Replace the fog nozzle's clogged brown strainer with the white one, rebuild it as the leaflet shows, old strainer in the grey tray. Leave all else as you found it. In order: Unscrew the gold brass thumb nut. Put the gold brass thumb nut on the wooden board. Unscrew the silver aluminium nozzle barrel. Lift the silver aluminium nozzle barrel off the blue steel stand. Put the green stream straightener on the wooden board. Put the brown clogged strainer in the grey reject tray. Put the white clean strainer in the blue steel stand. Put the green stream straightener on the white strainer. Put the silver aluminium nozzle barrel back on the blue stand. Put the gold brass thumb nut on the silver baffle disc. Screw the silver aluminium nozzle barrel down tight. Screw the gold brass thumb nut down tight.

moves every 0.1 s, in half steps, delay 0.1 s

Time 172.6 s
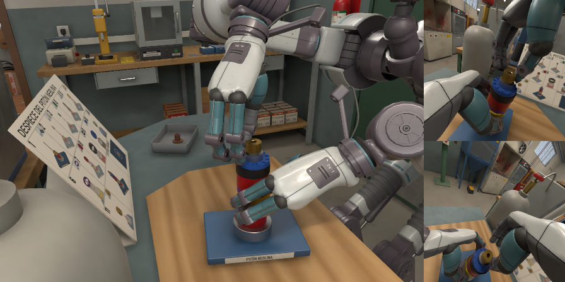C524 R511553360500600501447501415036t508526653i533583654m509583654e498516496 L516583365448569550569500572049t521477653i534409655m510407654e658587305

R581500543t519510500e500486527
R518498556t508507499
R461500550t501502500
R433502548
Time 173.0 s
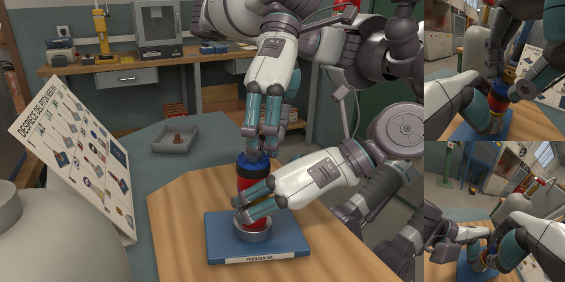C524 R522553367499600499448499415036t523532653i534584654m511593656e499513498 L516583365448569550569500572049t522477653i534408655m510407654e658588305

R433502542m498487497
R444502494e499506496
R466504437i498490499m500499500e505500439
R520502413i499498500e513488414 Lt504471493
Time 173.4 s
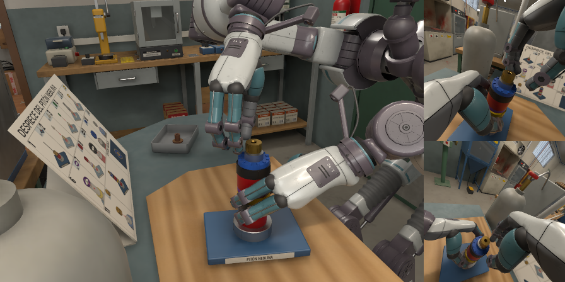C524 R509553369500600500447500415031t522532653i534585654m509582654e497517505 L516583365448569550569500572049t521477653i534408655m510407654e658588305

R569502434m500502501e515484426
R588498494t507503500i500501500e507484481
R581498543t519510501e500484527
R517500559
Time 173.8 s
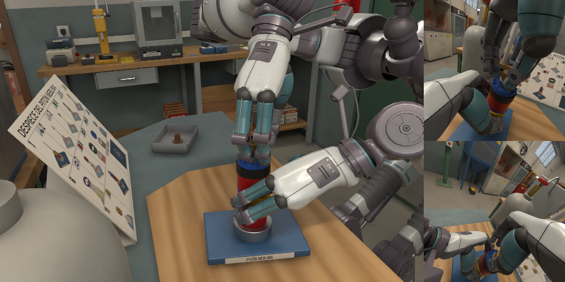C524 R523553363500600500448500415033t521530653i533584654m509584655e499513495 L516583365448569550569500572049t522477653i534408655m510407654e658588305

R461498550t501502500
R433504548t498500500m499493498
R433504542m498487496
R442504492i498492499m499492497e499506498
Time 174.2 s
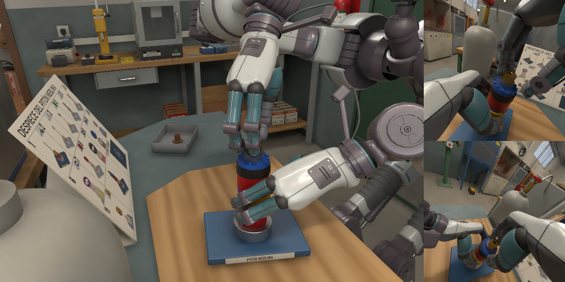C524 R513553372500600500448500415036t522532653i535593656m509584654e497517506 L516583365448569550569500572049t522477653i534408655m510407654e658588305

R464502435i498489499m500499500e507494441
R520500413i500497500m500502501e512486417
R568500435i501500500e515482429
R588498497i500501500e507486478
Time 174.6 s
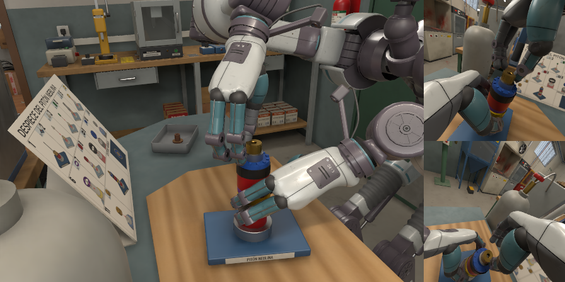C524 R511553360500600501447501415036t508527652i533583655m509584654e498516496 L516583365448569550569500572049t522477653i534409655m510407654e658587305

R582498542t519509501i500501500e500486524
R519500558t510507499
R461500550t502502500
R433504548t499500500m499494499
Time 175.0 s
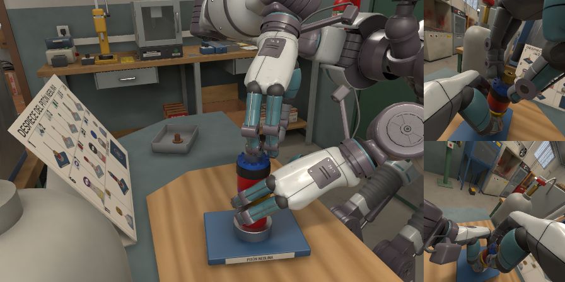C524 R522553367499600499448499414036t524533653i534584655m511594656e499513498 L516583365448569550569500572049t522477653i534408655m510407654e658588305

R432502544t497499500m498487497
R445502498m499492498e498506501
R471502443i498489498m500499499e505498448
R524502418i499497499m500501500e512486417
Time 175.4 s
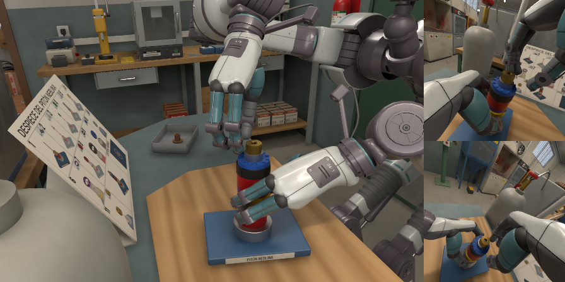C524 R509553369500600500447500415031t521532653i534585655m509582654e497517505 L516583365448569549569500572049t521477653i534408655m510407654e658587305

R568502435i500499500m500502501e515482429
R581498490t506503500i500501500e509482474
R566498533t513512500e500488518
R510498550t504505500i500501500e494498542
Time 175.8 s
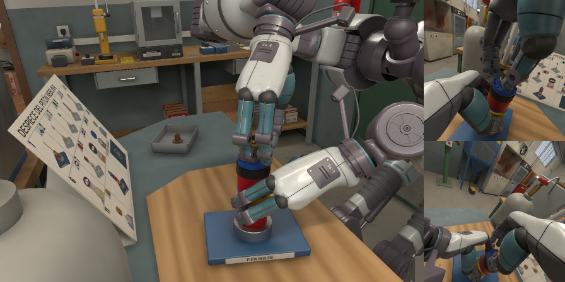C524 R521553361500600501447500415034t520530653i533583654m509584655e499514493 L516583365448569550569500572049t522477653i534408655m510407654e658588305

R459500547t501501500e491510550
R433504545t499499500e491514556
R439504543502500499500t499499500m499491497
R473500505502492499500
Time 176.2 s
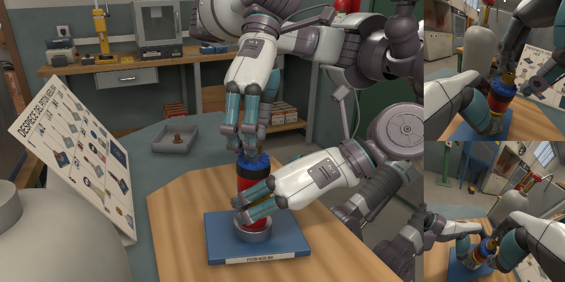C524 R514553370500600500448500415036t522532653i535591655m509585655e498515503 L516583365448569550569500572049t522477653i534409655m510407654e658587305

R511500464502482499500i499492499m500499500
R524500458500486500500m500501501
R518500479i500496500
Ri500499500
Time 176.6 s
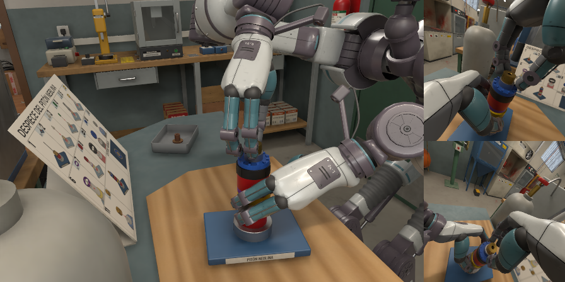C524 R515553365500600500455500411031t522531653i533583654m509584655e497517500 L516583365448569550569500572049t522477653i534408655m510407654e658587305

Ri500501500
R500502500i500502500
hold
hold
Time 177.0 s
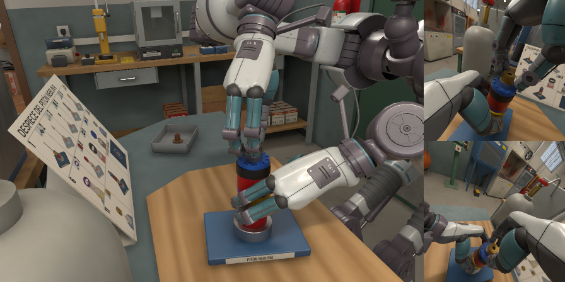C524 R515553366500600500455500411032t522532653i533584654m509584655e497517500 L516583365448569550569500572049t522477653i534409655m510407654e658587305

hold
R485500508500510500500
R471500509500518500500e502488506
R465500496e503490495
R475500477500504500500
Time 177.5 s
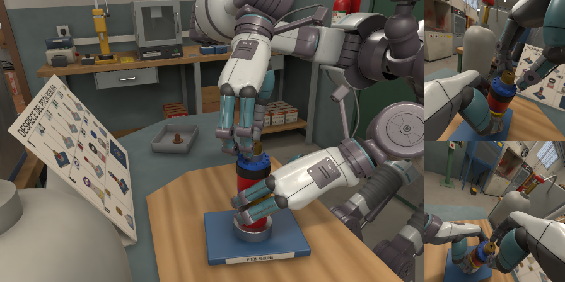C524 R512553367500600500449500414032t522532653i533584654m509584655e497516501 L516583365448569550569500572049t522477653i534408655m510407654e658588305

R521500457
R568500453
R583500488e509482474
R568500528t513510500e502484517
